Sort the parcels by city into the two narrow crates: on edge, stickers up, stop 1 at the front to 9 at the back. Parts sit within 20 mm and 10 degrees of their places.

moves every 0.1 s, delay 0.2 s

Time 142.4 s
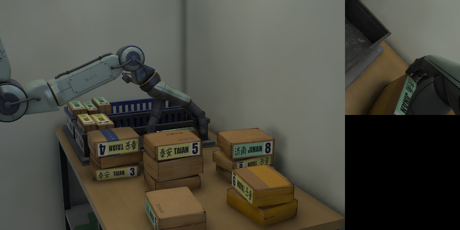C516 R500609575507598484593499536115t519473640i527642637m505640641r484635640e393573537

Rt500499499i500499501m500500499r500506496
R500495500i500498502
R500489500i500498502
R502478497500502500500
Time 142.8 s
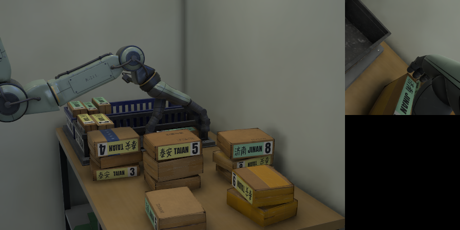C516 R500609575507598484593499536115t519471638i527643638m505641639r483642635e393573537

R505468491501506500500
R512468479503513501500
R519476467504520501500t500499499i500501499m500501499r500501499
R525486458505525501500t500496498i500503498m500503498r500503497
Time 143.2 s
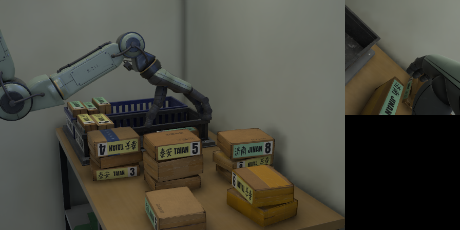C516 R504595569505599487597498522115t519471638i527641639m505641639r484642635e397572538

R527494453506528500500t500499500i500501500m500501500r500501499
R527498452506529499500t500497499i500502498m500503498r500502498
R527500452506530498500t500498499
R527500452506530497500
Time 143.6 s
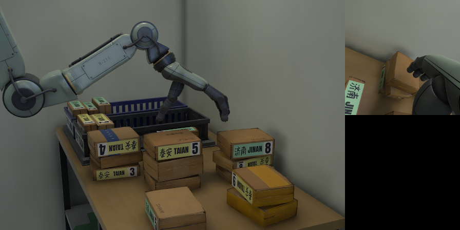C516 R515593552501600494599499485115t519469637i527643638m505644638r483644633e407569537

R527500452505529497500
R527500452505529496500
R526500452505529495500
R526502452504529494500
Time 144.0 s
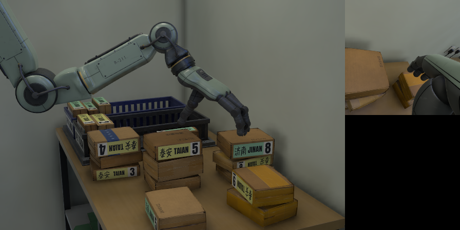C516 R527593531504600504582499442115t519467636i527645636m505646636r483645632e417565534

R526506453503530494500
R524514456502528494500
R523523460501525494500
R519525468501520495500
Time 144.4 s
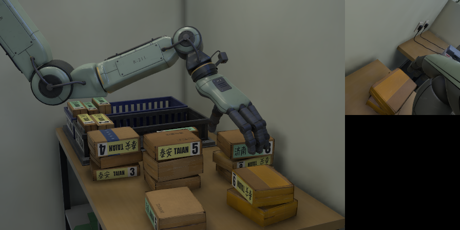C516 R539596510514599506549498413115t519467636i527645636m505646636r483645632e429559530

R512520478500514496500
R506512488500508497500
R502505496
R501501500499501500500
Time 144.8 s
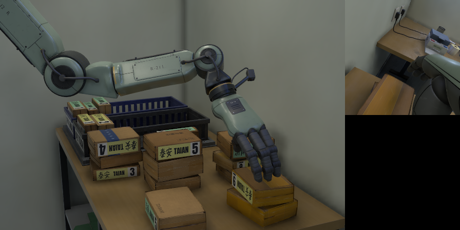C516 R546604499521598504527498404115t519467636i527645636m505646636r483645632e436554528

hold
hold
R500505501
R501509501
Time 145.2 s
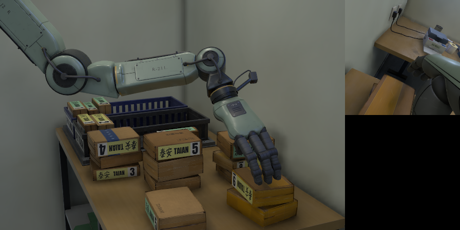C516 R546605499521598503526497404115t519467636i527645636m505646636r483645632e436554528

R503515501
R504519501
R503517501
R502511501
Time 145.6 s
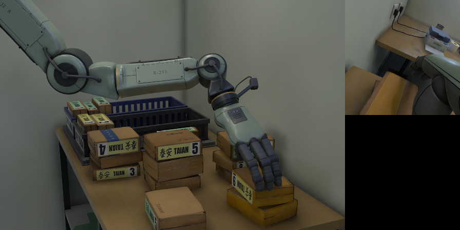C516 R547612500520598503526498404115t519467636i527645636m505646636r483645632e437553528

R501504500
hold
R500500500
Rt500502501i500499501m500498501r500499501
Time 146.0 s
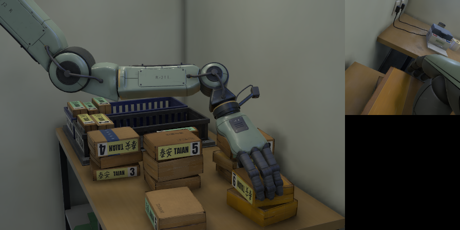C516 R548614500521598503526497404115t519467636i527645636m505646636r483645632e438552528

R500500500t500506503i500495504m500495504r500496504
hold
Ri500495504m500496504r500495504
Ri500495504m500495504r500494504
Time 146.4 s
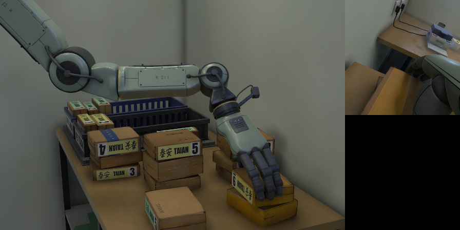C516 R548614500521598503526497404115t519471638i527641639m505642640r484642635e438552528

Ri500495504m500495504r500494504
Rt500501501i500494504m500494504r500495503
Rt500503502i500498501m500494503r500495503
Rt500504503m500494503r500495503
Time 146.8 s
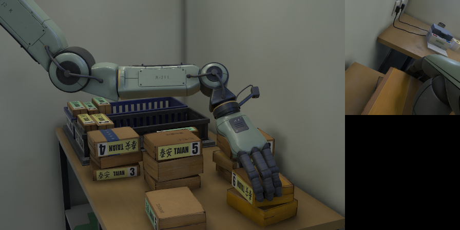C516 R548614500521598503526497404115t519474640i527636644m505635645r484635640e438552528

Rt500504503m500495503r500496503
Rt500504502m500501500r500496503
Rt500505503r500501499
Rt500503501i500499500m500498500r500498500
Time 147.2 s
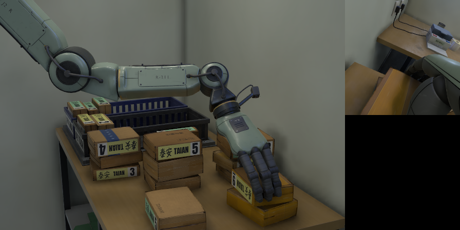C516 R548614500521598503526497404115t519478643i527635644m505632647r484631643e438552528

Rt500507502i500496502m500495502r500497501
Rt500512503i500493503m500493502r500498501
Rt500516504i500491503m500493501r500497501
Rr500497501
Rm500494501
hold
Rr500497501
Rm500493501
R500499500
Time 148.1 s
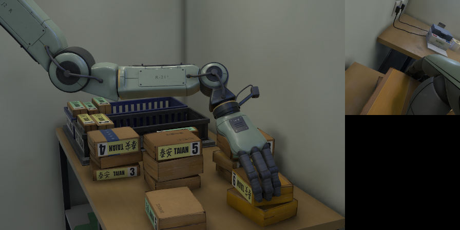C516 R548614500521598503527497404115t520484645i527632645m505630647r484631643e438552528

R500494500
R500485500
R500472500
R499460501500499501500t498512503r501496501
R495454506499495506500
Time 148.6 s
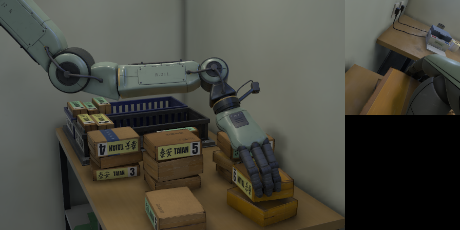C516 R548605500521598503527497404115t520484645i527632645m505630647r483631643e438553528

R490452511497492511500
R484455517494488517500
R480460523492484521500
R478471526490482523500
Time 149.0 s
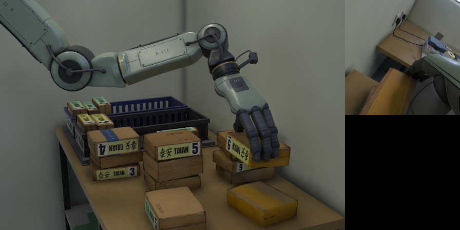C516 R543587504505600499538497408115t520483645i527632645m505630647r484630643e440551530

R477483526488481523500
R475494527486481522500t497513503r500497501
R475500527484482521500
R474503527483482520500
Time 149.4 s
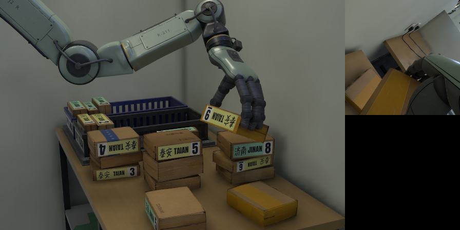C516 R531579514476595478563498422115t520483645i527632645m505630647r484630643e441550538

R474502527483482518500
R474503527481482517500
R473503527480482515500
R472503527479483513500
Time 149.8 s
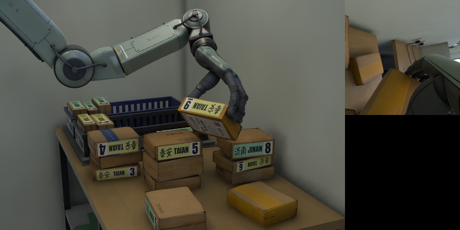C516 R517579526464571440585498447115t519483645i527632645m505630647r484631643e432555547

R472504527478483512500
R471504526477482511500
R472504524478483509500
R475505520481486506500
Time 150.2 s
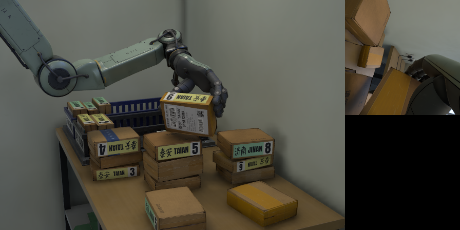C516 R505579536476540412596499473115t519483645i527632645m505630647r484631643e417563552

R481504515485489504500
R490504508491494503500
R496504503496498501500
hold
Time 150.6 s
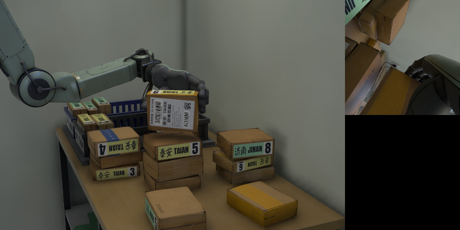C516 R498580541487521403599500487115t519483645i527632645m505630647r484631643e405568551

hold
hold
R500501500
R500504500
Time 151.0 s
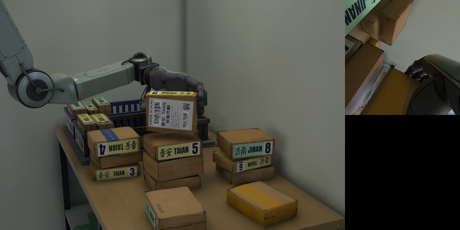C516 R498581541488520403599500487115t519483645i527632645m505630647r484631643e405568551

R500507501501500501500
R500509501
R500507501
R499505501500501500500t497509502i500495502m500495501
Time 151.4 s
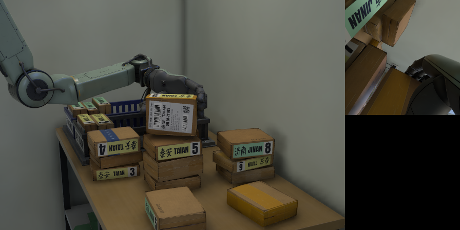C516 R498584541487521403599501487115t519483645i527632645m505630647r484631643e405568551

R500502501t499503501i500498501m500498501r500499500
R500499500t500499500i500501500m500501500r500501500
Ri500500499
R501498500t500500499i500500499m500501499r500501499
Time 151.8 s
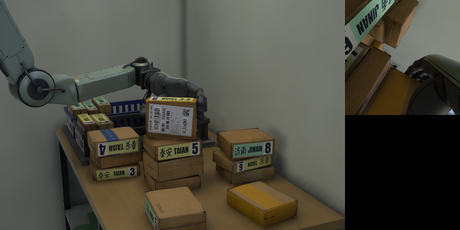C516 R498584542486521403599500486115t520481644i527633644m505632647r483632643e405567551

R501498500t499500499i500500499m500501499r500501499
R501498500t499498498i500503498m500503497r500503498
Rt499493495i500508494m500508494r500508494
Rt498488492i500512491m500510492
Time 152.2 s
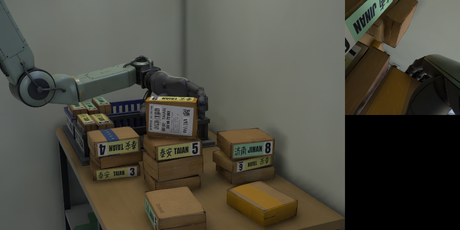C516 R498584542486521403599501486115t519479643i527635642m505634645r483634641e406567551

Rt500490495i500510493m500510493r501508494
Rt500494497i500505497r500507495
R500500500501500500500t501495498i500501500
R500497501505500499500i500499502
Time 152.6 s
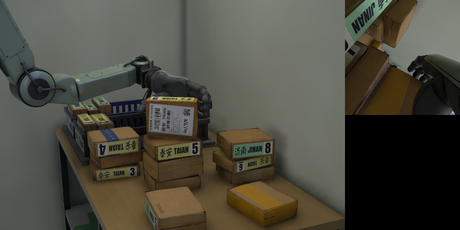C516 R498584542486521403599501486115t519468637i527646634m505645637r484644634e406567551

R500494501511500498500
R499490501520500496500
R499486501527501495500i500499500
R499484499531501495500
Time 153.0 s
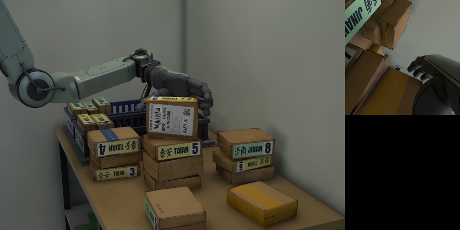C516 R498582543488543411599500486115t520467636i527645636m505646637r483646632e405568550

R500484495533501494500
R499487492533501494500
R498490490533501494500
R497493489532501494500
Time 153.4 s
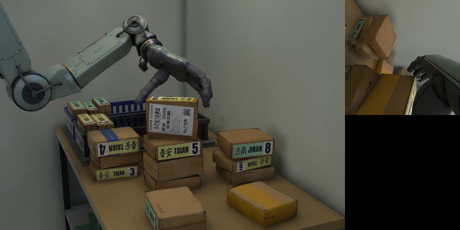C516 R498577542491578438599500486115t520467636i527644636m505646637r483646632e405569544

R498496489530500494500
R498498492522500495500
R499499496514501497500
R500501499507501499500
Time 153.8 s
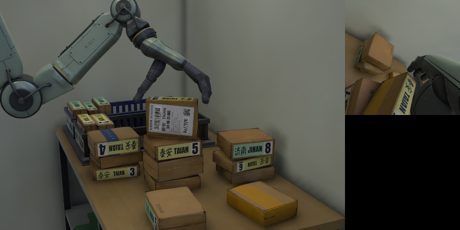C516 R498576539498597477599499485115t520467636i527644636m505646637r483646632e402571536

R500501500
hold
hold
R500500502499501500500
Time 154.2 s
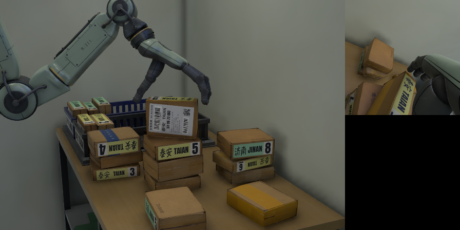C516 R497576539498599483599499484115t520467636i527644636m505646637r483646632e401571535

R501500504t500502501i500499501m500497502r500498501
R501500503499501500500t500506503i500496504m500494504r500495504
Ri500495504
Ri500494504m500495504r500496504
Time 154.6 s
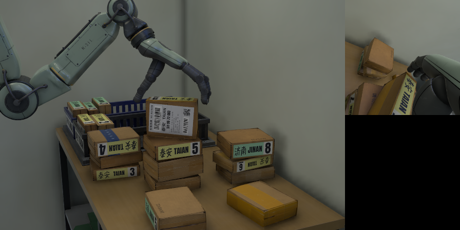C516 R498576540498598482599499483115t520469637i527643637m505643639r483644634e401571535

Ri500494504m500495503r500495504
Ri500495504m500495504r500494504
Rt500502501i500495503m500495503r500494504
Rt500503502i500494503m500495503r500494503
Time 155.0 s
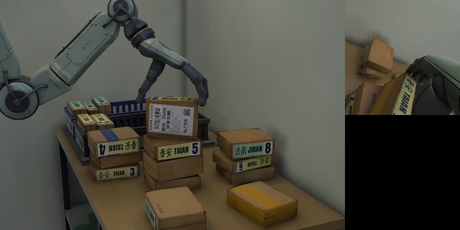C516 R498576540498598482599499483115t520473639i527636643m505636644r484637639e401571535

Rt500504503i500499500m500495503r500494503
Rt500504503m500495503r500495503
Rt500504502m499500500r500496503
Rt500505503m500501499r500496502
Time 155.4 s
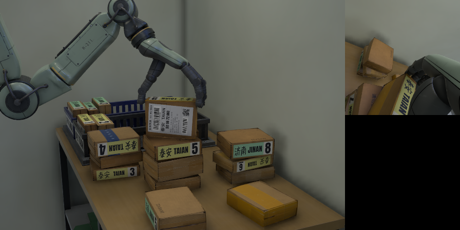C516 R498576540498598482599499483115t520478643i527634644m505631647r484629644e401571535

Rt500504502r500494501
Rt500505501i500498501m500495501r500500499
Rt500511502i500494502m500492502r500502500
Rt500516503i500490503m500491502
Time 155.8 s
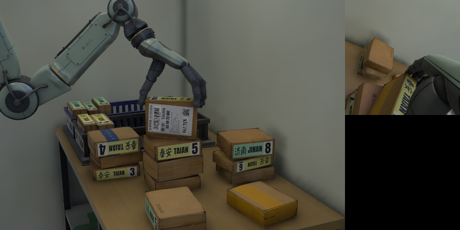C516 R498576540498598482599499483115t520481644i527634644m505632647r484626645e401571535

Rm500491502r500501500
Rt499512503i500492503m500490502
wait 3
R500497501
R501493503500498500500
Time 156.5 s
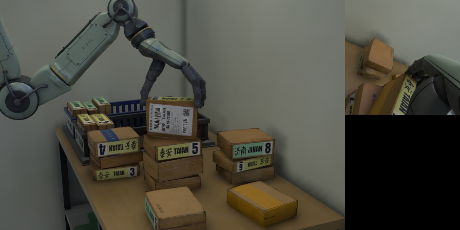C516 R498576540498598482599499483115t520485645i527632644m505631647r484628645e401571536

R502491512500492500500
R503491523500485500500
R505494534500478500500
R507497543501472500500t498510502
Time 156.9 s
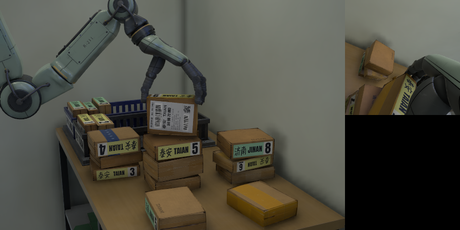C516 R498574544499598482600499491115t520485645i527632644m505631647r484628645e403570537

R507500546501469500500
R507500546501469500500
R507499546501469500500
R508499547501469500500
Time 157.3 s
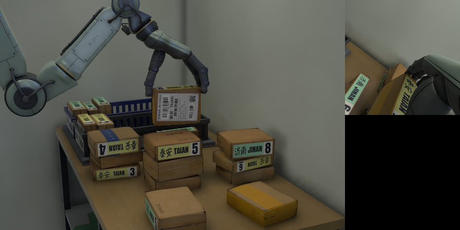C516 R501573563506598483594500534115t520485645i527632644m505631647r484628645e407569539

R508500547501468500500
R507500546501468500500
R508499546501469500500
R508499546501469500500
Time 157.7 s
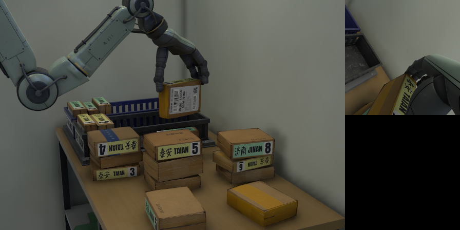C516 R504573584513598488567500574115t520485645i527632644m505631647r484628645e415565543

R508499546501469500500
R508499546502469500500t498509502m501489503
R508499546502469500500
R508500545501469500500
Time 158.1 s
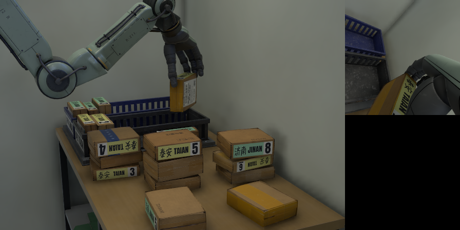C516 R508573607517598496520500598115t520485645i527632644m505631647r484628645e427557550

R507503540501472500500
R506506536501476500500
R505508529501481500500
R504509521501486500500
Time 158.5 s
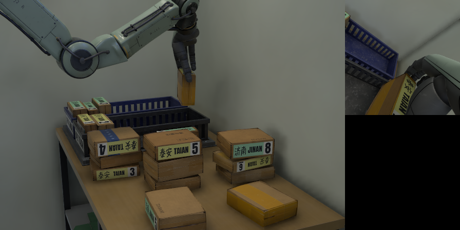C516 R510574624517598503481500598115t520484645i527632645m506631648r484628645e439545560

R503508512501491499500
hold
hold
hold
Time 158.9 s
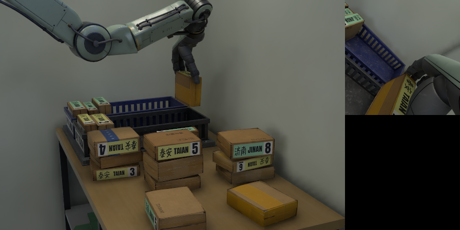C516 R512578632516598507463499593115t520484645i527632645m506631648r484628645e443539564

hold
R500506500501500499500
R500513500502501497500
R500522500
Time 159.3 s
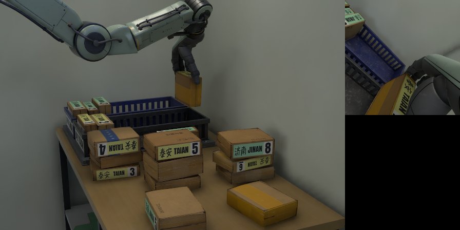C516 R512579632517598508463499593115t520484645i527632645m506631648r484628645e443540563

R500529500501500498500
R499533500
R499534499
R500533500
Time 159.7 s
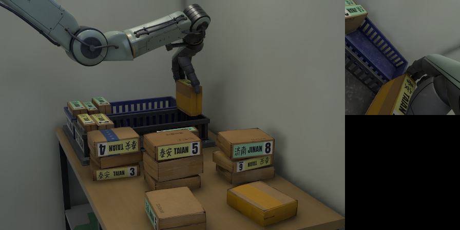C516 R512591632520598510463498593115t520484645i527632645m506631648r484628645e440544562

R500531500
R502523501
R504515501
R505507502
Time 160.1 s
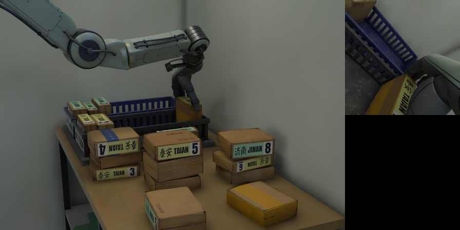C516 R512605632520598510463498593115t520484645i527632645m506631648r484628645e440544562

R505502502
R504501501
hold
R500501499
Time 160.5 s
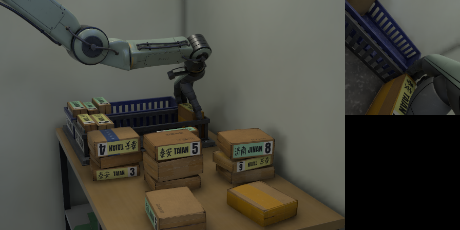C516 R514607633520597510463498593115t520484645i527632645m506631648r484628645e442541563

hold
Rt498509501i500492502m499489501
hold
R500501500t499507501i500494502m499492501
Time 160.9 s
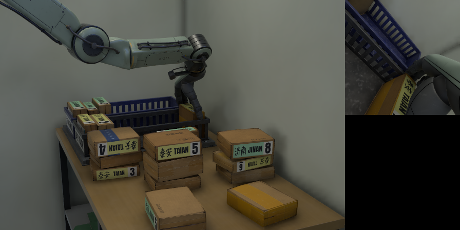C516 R514607633521597509464499593115t520484645i527632645m506631648r484628645e442541563

Rt500502501i500498501m500497501
R500499501t500499500i500501500m501500500
Rm501501500r500501499
R500498500t500499499i500501499m500501499r500502499
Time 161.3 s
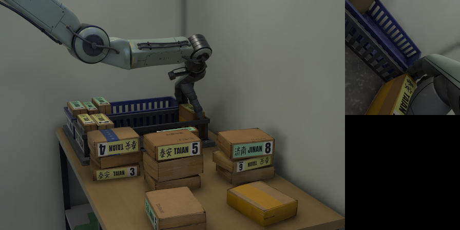C516 R514607633520597509463499593115t520483645i527633644m506632648r484628645e442541563

hold
R500498500t500497498i500502498m500502498r500504498
Rt501492495i500507495m500507494r500509495
Rt498491495i500508495m499508493r500508494
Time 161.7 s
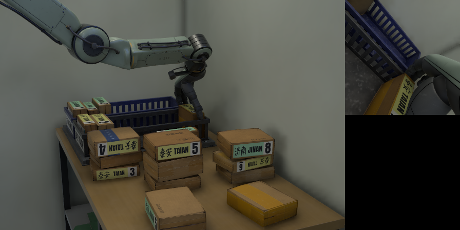C516 R514607633520597510463498593115t520480643i527635642m506634646r484631643e442541563

Rt496495497i500505497m499505496r500507495
Rt499498499
R499498500i500499501m500499500
R499492500i500498502
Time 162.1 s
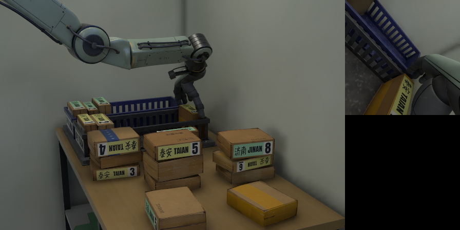C516 R514607633520597510463498593115t518473639i527642638m505641641r483640637e442541563

R500485500m500499500
R501472497500502500500
R502461493499505500500
R504461483499511500500
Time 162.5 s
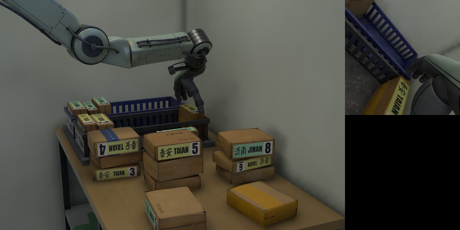C516 R514597632521597509466498594115t519472639i527640640m505640641r483640637e441542562

R507466474500517501500
R510474467500523501500
R512483459500528500500
R513492453499531500500t500496497i500503497m500504497r500504497
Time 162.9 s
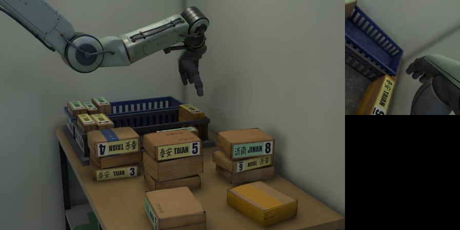C516 R517584622522597504488498599115t519472639i527640640m505640641r483640637e437548557

R513497452499532500500t500495497i500504496m500505496r500505496
R514500453500532500500t500497498i500503498m500503498r500503498
R514501452500532500500t500496498i500503498m500502498r500503498
R514501452499532500500
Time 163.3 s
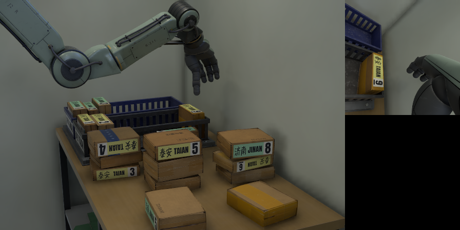C516 R524582598520598493542498591115t520469637i527643637m505644638r483644634e430556548

R515501452499532500500m500501499
R514501452499532500500
R514501452499532500500
R515500452499532500500
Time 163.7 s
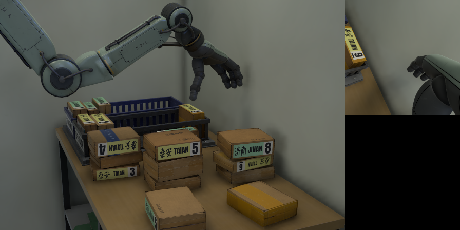C516 R530582580515598485576499565115t519467636i527645636m505645636r483646632e426559544

R516500451499532500500
R515500451499532500500
R515500451498532500500
R515501451498532500500
